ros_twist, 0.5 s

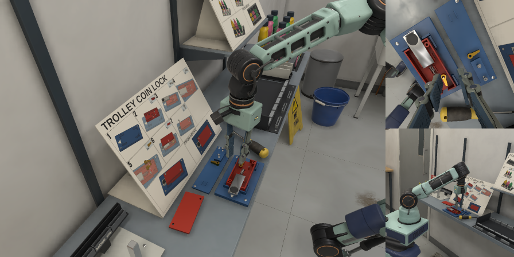R 541 -118 69, 0 0 -100, 83 -56 0, 32. Camera 585 472 615, 11 -78 -61, -99 -12 -3

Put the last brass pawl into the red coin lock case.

twist: {linear: {x: 0.116, y: -0.026, z: -0.037}, angular: {x: -0.01, y: 0.01, z: 0.49}}
gripper: {position: 0.040}
